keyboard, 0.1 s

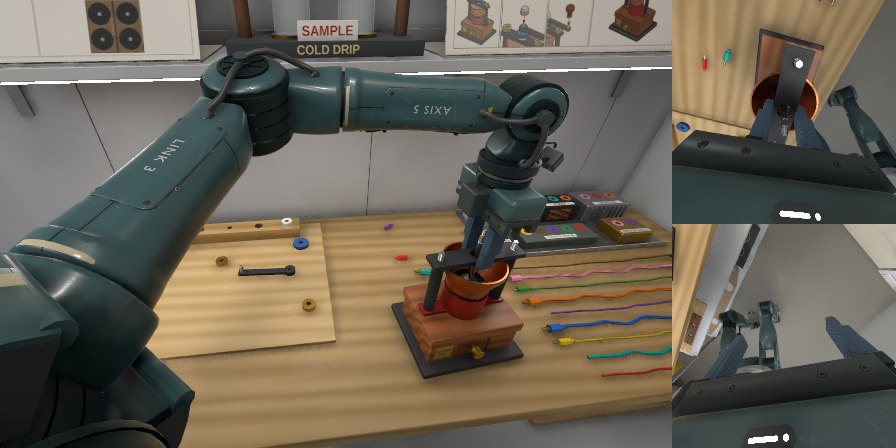R 394 178 -42, 0 100 0, 82 0 -57, 110. L 210 308 362, 0 100 0, 21 0 -98, 30. Base. Head 35 35. Camera 1258, 0 58 82, 100 0 0

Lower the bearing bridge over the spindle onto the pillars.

L> z15
